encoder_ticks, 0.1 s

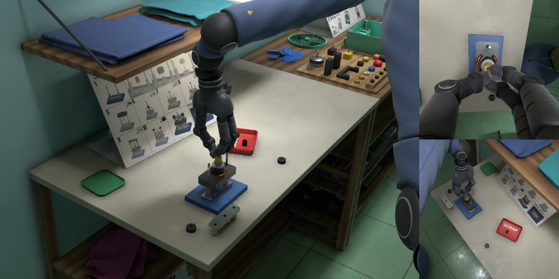R joints 1 136 -4 116 -71 43 -23, 499 -599 157, -11 2 -99, -78 62 10, 0, tips 0 -8 175, 15 10 178, -15 2 175. Torso joints 371. Base. Camera 592 629 904, -5 -86 -50, -100 4 3
2057,3592,2004,3364,1246,2536,1785,0,0,-8,175,15,10,178,-15,2,175,371,0,0,2048

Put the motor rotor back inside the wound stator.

2056,3591,2004,3364,1246,2534,1786,0,0,8,167,15,-12,166,-15,-7,170,371,0,0,2048
